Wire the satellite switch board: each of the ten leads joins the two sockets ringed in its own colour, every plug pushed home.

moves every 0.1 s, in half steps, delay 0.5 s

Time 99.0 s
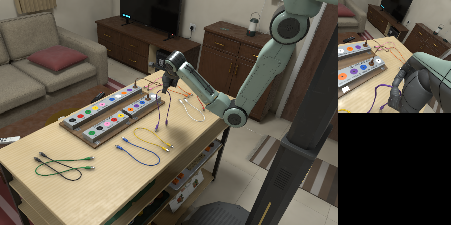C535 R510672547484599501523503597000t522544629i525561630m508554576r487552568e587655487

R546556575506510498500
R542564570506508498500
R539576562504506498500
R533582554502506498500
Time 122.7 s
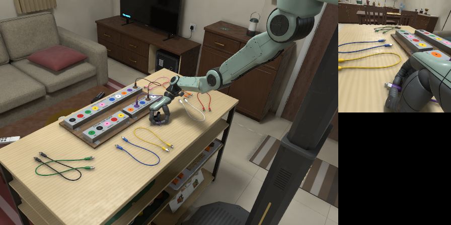C535 R506727547512587452404497471000t525541628i525566630m508551586r487548576e570637529

R500482500m500501497r500501497
Rt500505498m500501498r500501497
hold
Rm500501499r500502498
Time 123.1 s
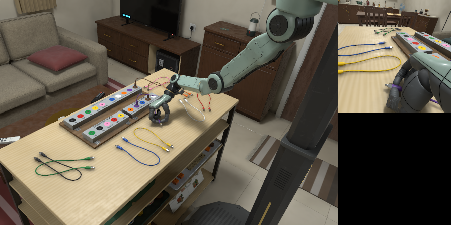C535 R506723547512587452404497471000t523541628i525566630m508552580r486549572e572639525

R498498500
R492482496502500498500
R486464493506500496500
R481450489510502497500t501506497
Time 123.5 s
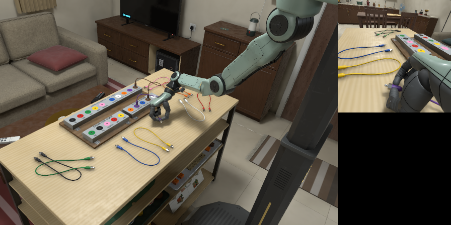C535 R506720547512587452404497471000t523541629i525566630m508553577r486550568e574641523

R477440487512504495500t501507497i500495498
R477432485512506495500t501509496i501493497
R473424484516506495500i501492496
R469418484518508495500t501510495i502491495
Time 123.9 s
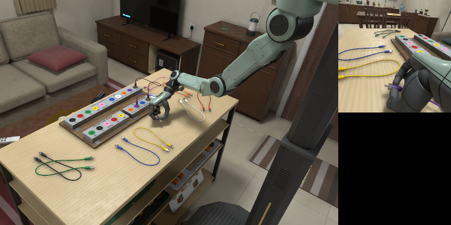C535 R505718547513587453404498471000t523541629i525566630m508554576r486552567e574642523

R465412482520510493500t501511495
R463408482522510493500t501512494i502490495
R459408484522510493500
R455410485524512495500
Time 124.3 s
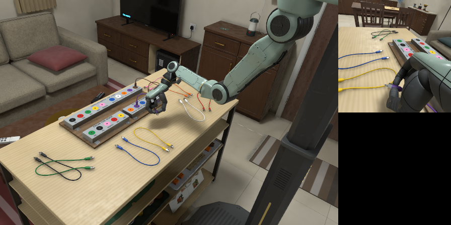C535 R500704544514591462403504475000t523541629i525566630m508554576r486552567e576646515

R446414491526512495500
R438420496526512495500
R430428502524514495500
R424434506524514495500t501510495i501491496
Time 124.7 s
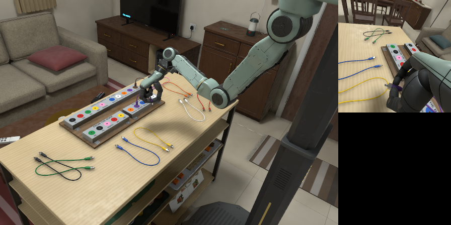C535 R492684541516596477402513483000t523541629i525566630m508554576r486552567e574647509

R417440511524512497500t501509496i501493497
R415446517526512497500t502510495i502492496
R414456525528514498500t502512495i502491495
R414464533528514498500i502490494
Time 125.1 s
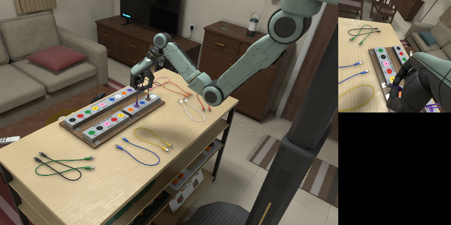C535 R480666540518598495402518496000t523541629i525566630m508554576r486552567e565644507

R417472545530514498500t501512494
R423480558530516498500
R432492566528516498500
R442498573528514498500
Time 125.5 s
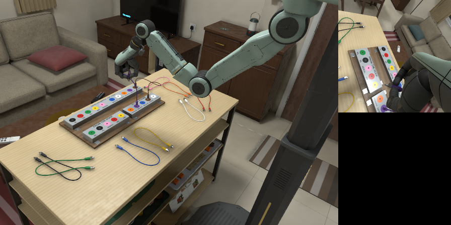C535 R462653544522597511403521510000t523541629i525566631m508554576r486552567e548634508

R454506574526510499500
R462510572524508499500
R470512566522508499500
R477510555518504501500
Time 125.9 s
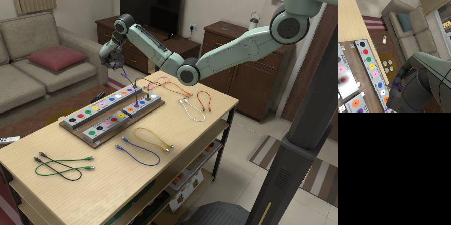C535 R444647556528592528406520527000t523542629i525566631m508554576r486552567e534621507

R486510539514500503500
R495508522
hold
Rt501509495i501492496
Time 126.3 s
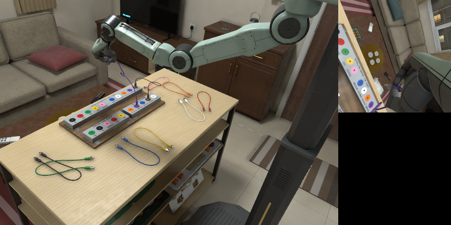C535 R434648572533585541409517538000t523542629i525566630m508554576r486552567e524608510

R500502500t500506497i500495498m500501499
Ri501496498
hold
hold
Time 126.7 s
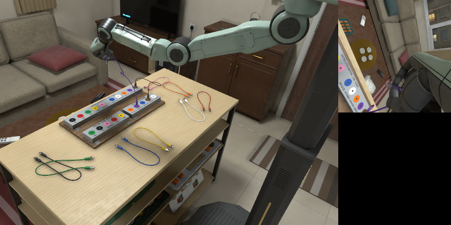C535 R431649579533582547410513541000t523542629i525566630m508554576r486552567e521601512

hold
hold
R500498500
Re498506500
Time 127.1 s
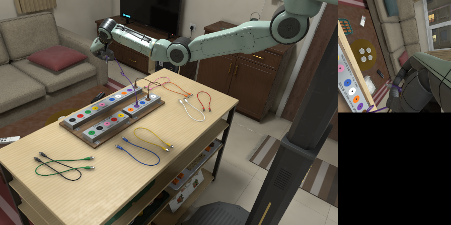C535 R431649579533582547409513540000t523541629i525567631m508555575r486552567e521602512

hold
Re498512500
Re498514500
Re498516500
R500498500500502500500e498516500
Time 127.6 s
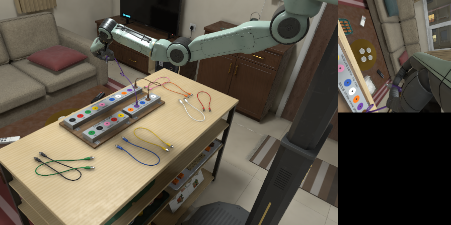C535 R431649579533582547409513540000t523541629i525567631m508555575r486552567e521602512

Re496518502
R500498500e498518502
Re498518502
Re496520502
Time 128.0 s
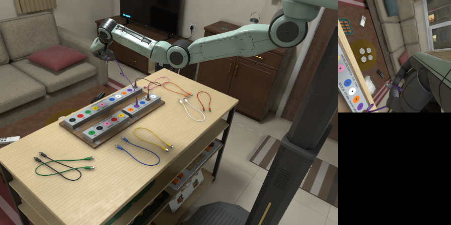C535 R431649579533582547409513540000t523541629i525567631m508555575r486552567e521604512

Re496522502
Re496522502
Re496524502
Re494524502
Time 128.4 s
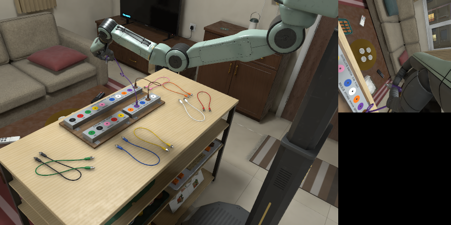C535 R431649579533582547410513541000t523541629i525567631m508555575r486552567e520608512

Re494524502
Re494524504
Re494524504
Re494522504
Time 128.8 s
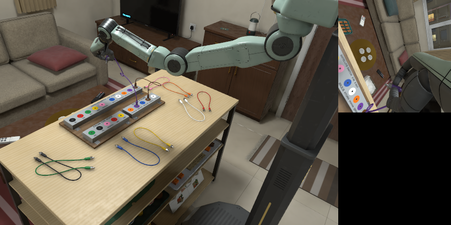C535 R431649579533582547410513541000t523541629i525567631m508555575r486552567e520613513

Re494520504
Re494520504
Re494520504
Re494520504
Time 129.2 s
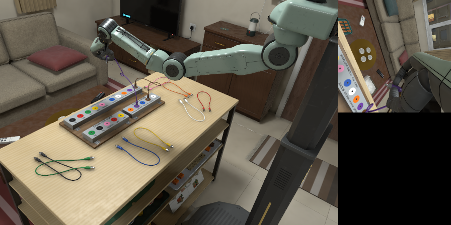C535 R431649579533582547410513541000t523541629i525567631m508555575r486552567e518619513

Re492520504
Re492520504
Re492518504
Rt501505497i500495497e492518504
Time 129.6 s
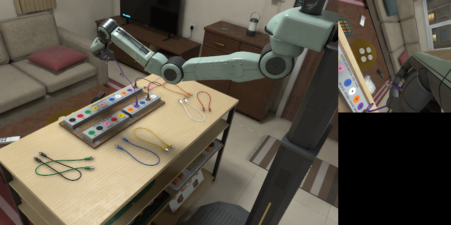C535 R431649579533582547410513541000t523541629i525567631m508555575r486552567e517624514

Re494516504
Re494514504
Re494514502
Re494514502
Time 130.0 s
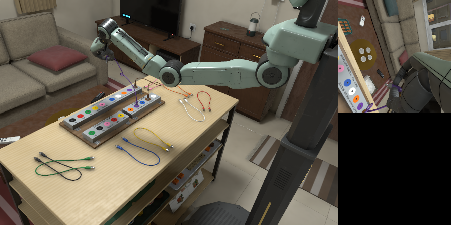C535 R431649579533582547410513541000t523541629i525567631m508555575r486552567e515628514

Re494514502
Re494512502
Re494510502
Re496510502
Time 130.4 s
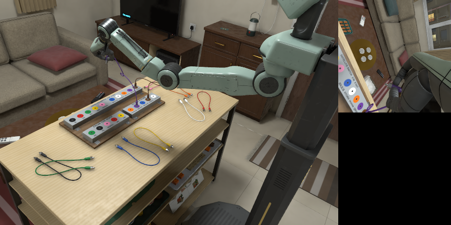C535 R431649579533582547410513541000t524541629i525566630m508555575r486552567e513633515

Re496510502
Re496508502
Re498506502
Re498504500
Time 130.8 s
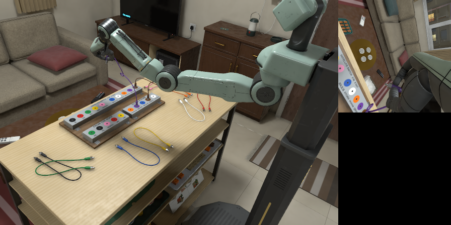C535 R431649579533582547410513541000t524541629i525566630m508555575r486552567e512635516

Re500504502
Re500504500
R500502500e500504500
Re500502502
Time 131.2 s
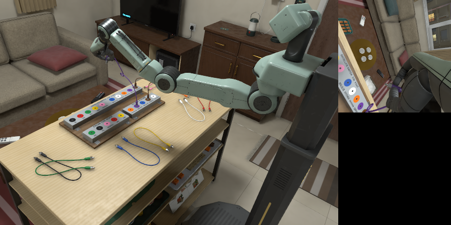C535 R431649579533582547410513541000t524541629i525566630m508555575r486552567e511637516

hold
Re500502500
hold
hold
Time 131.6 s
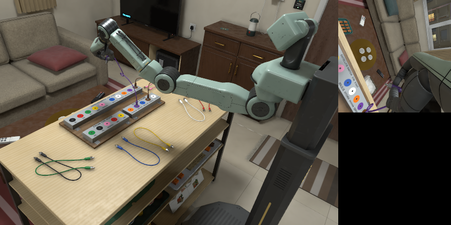C535 R431649579533582547410513541000t524541629i525566630m508555575r486552567e511638516

hold
hold
hold
hold
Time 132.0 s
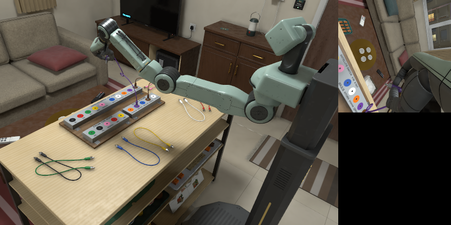C535 R431649579533582547410513541000t524541629i525566630m508555575r486552567e511638516

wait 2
R495504520506500502500
R492508544512500505500
R504512566516504503500
R523512581518508499500t500506498
R539512584516512497500i501494497m500499501
R550510581514512495500i501495497
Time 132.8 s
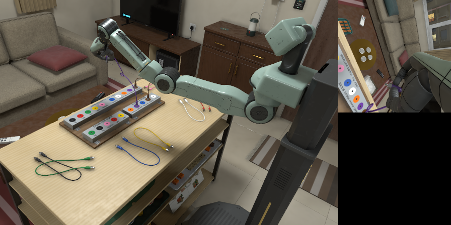C535 R431649579533582547410513541000t524541629i525566630m508555575r486552567e511638516

R554518577514512495500
R554530573514512495500
R545544559516512493500t501507497i501494497
R534554542518512493500t501506497
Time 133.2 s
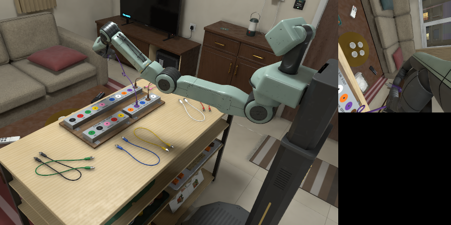C535 R433651592534577554411507545000t524541629i525566630m508555575r486552567e512640520

R523564521518512493500t501507497
R514568505518510495500t501506497
R504572494518508495500t501507497
R501572488516508495500t501505498i501495498e501560478
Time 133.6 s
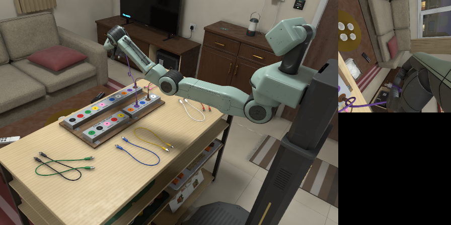C535 R445655610542570558416505554000t523541629i525566630m508554576r486552567e516648527

R499572484514508495500
R499570484514506497500
R499568486516504497500t500506498i501494497
R501570486514504497500i501495497
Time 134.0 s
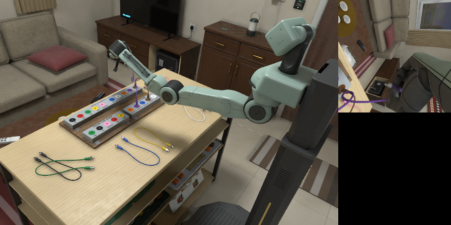C535 R451668616550560563421501562000t524541629i525566630m508554576r486552567e518662526

R499562486512502497500
R499548490510502499500t501507497i501494497
R500526494t501505497i501495497
R500508498t501507497i501494497
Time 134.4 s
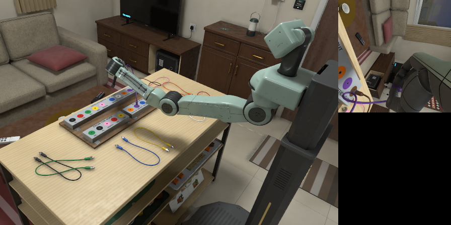C535 R451683613555551566425496566000t524541629i525566631m508554576r486552567e519673521

Rt501505498i501495498
R500500500
R502502502
R506514506500500498500i501495497
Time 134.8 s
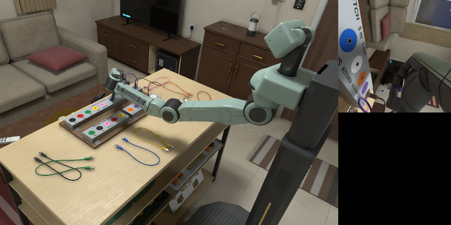C535 R451697611558543570426491567000t523541629i525566631m508554576r486552567e520680517

R509528511498500496500
R515534517498500496500
R521530521498500496500
R523522521
